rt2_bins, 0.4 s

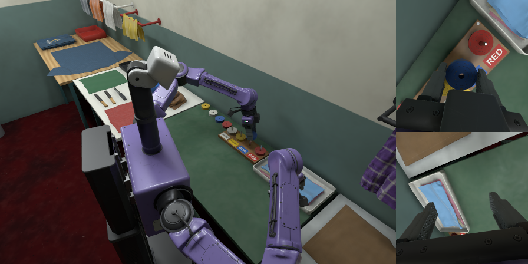R 442 -244 183, 33 9 -94, -94 -9 -34, 93. L 554 171 94, 15 -14 -98, -69 -72 0, 54. Base. Camera -2 -633 887, 25 73 -63, 94 -35 -3

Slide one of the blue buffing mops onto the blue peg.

0 128 128 128 128 128 128 3 128 128 121 128 128 128 112 128 128 128
